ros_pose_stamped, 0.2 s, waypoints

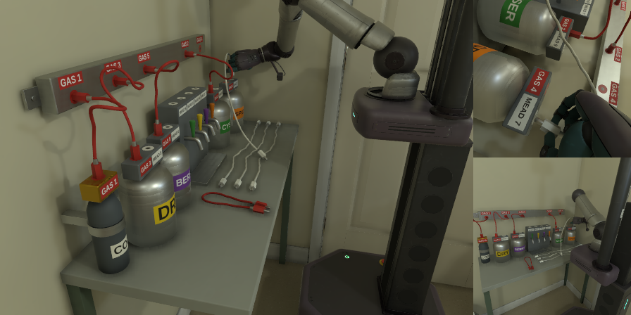R 625 -309 237, 83 -39 -40, 43 90 2, 4, tips 19 33 107, 18 58 108, 6 46 62, -10 44 55, -23 42 51. Base. Camera 250 1084 508, 22 -88 -41, -97 -24 0
pose: {position: {x: 0.6247, y: -0.3086, z: 0.2370}, orientation: {x: 0.187, y: 0.815, z: -0.113, w: 0.536}}
gripper: {position: 0.0041}
thumb: {thumb_x: 0.0191, thumb_y: 0.0329, thumb_z: 0.1067}
index: {index_x: 0.0184, index_y: 0.0583, index_z: 0.1082}
middle: {middle_x: 0.0060, middle_y: 0.0456, middle_z: 0.0617}
ring: {ring_x: -0.0103, ring_y: 0.0437, ring_z: 0.0552}
little: {little_x: -0.0226, little_y: 0.0420, little_z: 0.0506}
base: {forward: 0.0000, left: 0.0000, turn_left: 0.000}

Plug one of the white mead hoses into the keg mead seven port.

pose: {position: {x: 0.6245, y: -0.3081, z: 0.2322}, orientation: {x: 0.187, y: 0.815, z: -0.113, w: 0.536}}
gripper: {position: 0.0000}
thumb: {thumb_x: 0.0202, thumb_y: 0.0438, thumb_z: 0.1008}
index: {index_x: 0.0204, index_y: 0.0479, index_z: 0.1033}
middle: {middle_x: 0.0060, middle_y: 0.0456, middle_z: 0.0625}
ring: {ring_x: -0.0103, ring_y: 0.0437, ring_z: 0.0559}
little: {little_x: -0.0221, little_y: 0.0420, little_z: 0.0508}
base: {forward: 0.0001, left: 0.0000, turn_left: 0.000}
